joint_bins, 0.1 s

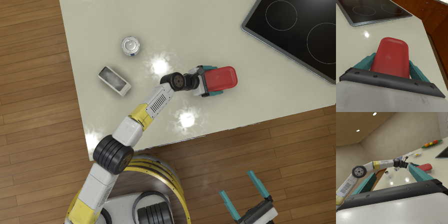R joints -1 -49 -80 119 36 78 85, 181 -461 1233, 94 32 -7, 30 -92 -25, 110. L joints -42 69 6 53 48 36 98, 579 -541 963, 0 -80 -61, -100 0 0, 101. Camera 382 -270 2081, 9 -2 -100, -22 -98 0

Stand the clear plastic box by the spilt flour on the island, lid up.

128 128 128 128 128 128 128 255 128 128 128 128 128 128 128 227
